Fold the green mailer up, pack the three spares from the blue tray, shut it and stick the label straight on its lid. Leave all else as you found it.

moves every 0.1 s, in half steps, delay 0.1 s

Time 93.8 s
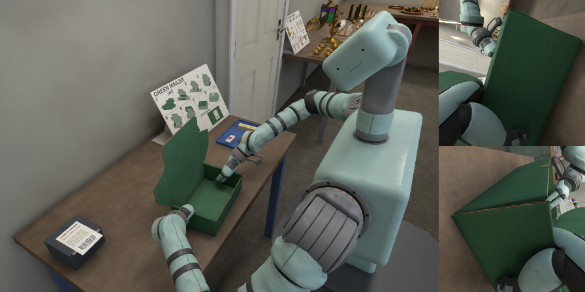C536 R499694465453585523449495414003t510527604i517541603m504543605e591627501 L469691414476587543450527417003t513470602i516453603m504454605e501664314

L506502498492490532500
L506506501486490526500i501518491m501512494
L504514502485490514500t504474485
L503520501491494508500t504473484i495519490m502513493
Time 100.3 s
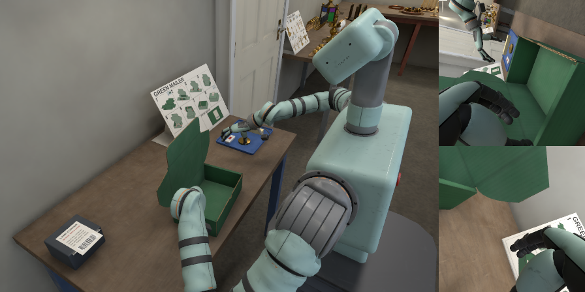C536 R515671501484596524403481513080t512492604i518585605m503587605e615627508 L475667407461587530461514409031t512482604i517439606m504439605e499660310

R531508587480566499500
R531508587482566498500
R533508586482566498500
R533508586480566499500
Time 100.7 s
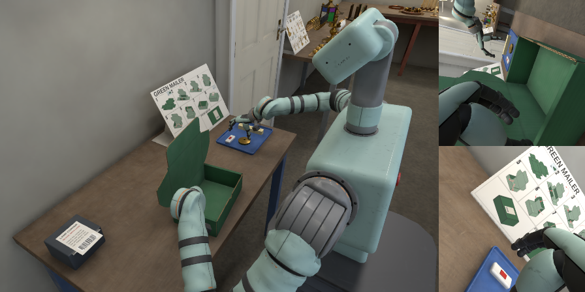C536 R522674520495599514421488560080t512491604i518587604m503588605e617628507 L475667407461587530461514409031t512482604i517439606m504439605e499660310

R534510588480566499500
R531508580482560498500
R519504547489538498500
R505498516
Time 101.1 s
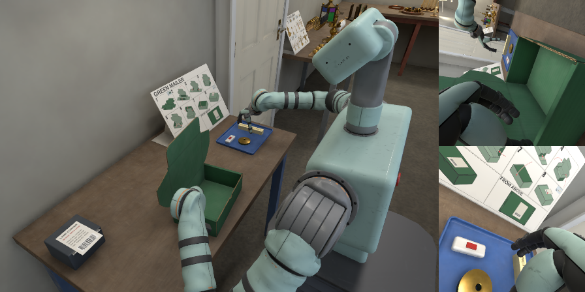C536 R529676538500600500455500589080t512491604i518588604m503588605e614629507 L475667407460587530461514409031t512482604i517439606m504439605e499660310

hold
hold
hold
hold
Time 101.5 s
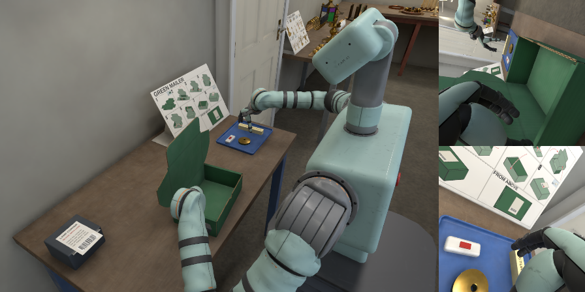C536 R529676539500600500458500591080t512491604i518588604m503588605e613629507 L475667407460587530461514409031t512482604i517439606m504439605e499660310

R500496500
R501496502
R500496500e497496502
Re497494502
hold
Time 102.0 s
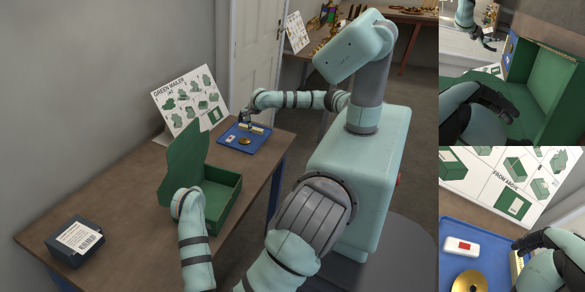C536 R529676539500600500458500591080t512491604i518588604m503588605e613629507 L475667407460587530461514409031t512482604i517439606m504439605e499660310

hold
hold
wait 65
R501532494t500502501i500498501m500498500
R502566492
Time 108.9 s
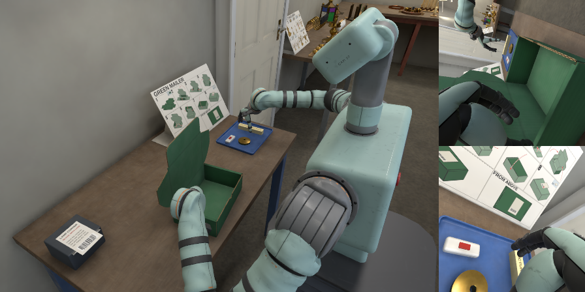C536 R529676539500600500458500591080t512491604i518588604m503588605e613628508 L475667407461587530461514409031t512482604i517439606m504439605e499660310

R501566494
R501552497m500499500
R501544497
R502534496
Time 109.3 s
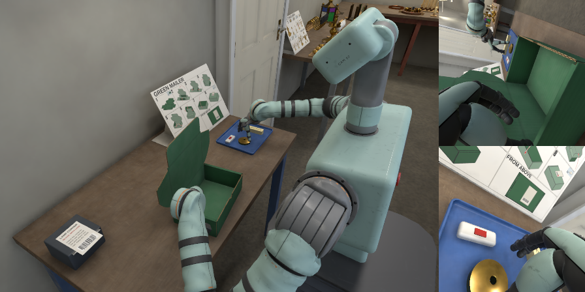C536 R529690538500600500458500591080t512493604i518586605m503586605e612635505 L475667407461587530461514409031t512482604i517439606m504439605e499660310

R502518496
R501504497
hold
hold
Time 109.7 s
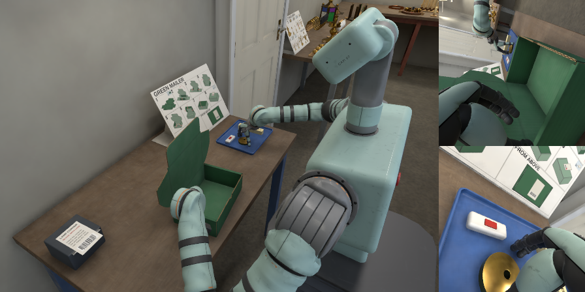C536 R529695538500600500458500591080t512493604i518586605m503586605e611638503 L475667407460587530461514409031t512482604i517439606m504439605e499660310

Rt500505500i500495500m500495500
hold
Rt500504500i500496500m500495500
Rt500504500i500496500m500495500
Rt500505500i500496500m500495500
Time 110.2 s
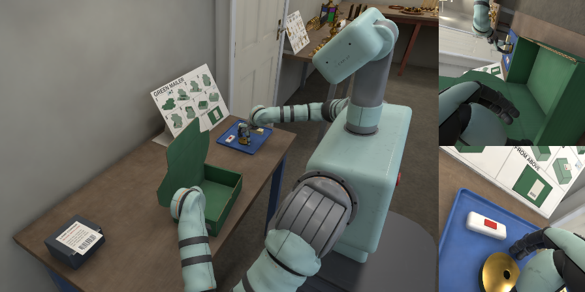C536 R529695538500600500458500591069t512498605i518580605m503581605e611637503 L475667407461587530461514409031t512482604i517439606m504439605e499660310

Ri500496500m500495500
Rt500504500i500496500m500495500
Rt500504500i500496500m500495500
Rt500504500i500496500m500495500
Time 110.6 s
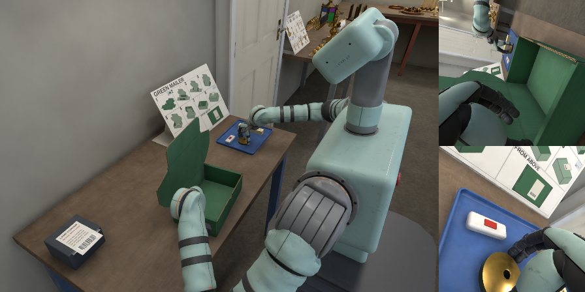C536 R529695538500600500458500591059t512503605i518575606m503574605e611637503 L475667407461587530461514409031t512482604i517439606m504439605e499660310

Rt500504500i500496500m500495500
Rt500501500i500496500m500495500
Rt500502500i500499500m500499500
Rt500508500i500497500m500499500
Rt501514500i499494500m500498500
Rt501515499i499492499m500496499
Rt501515499i499491499m500494499
